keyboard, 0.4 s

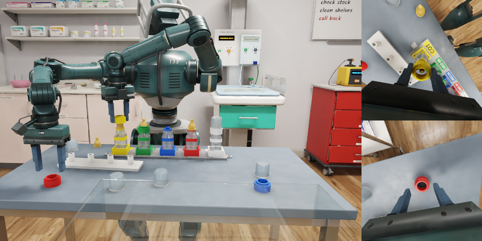R -372 298 705, 0 100 -1, -100 0 6, 58. L -228 211 957, 1 100 0, 81 -1 59, 44. Base. Camera 354, 0 22 98, 100 -1 0

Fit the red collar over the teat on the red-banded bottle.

L> a1 f21 x10
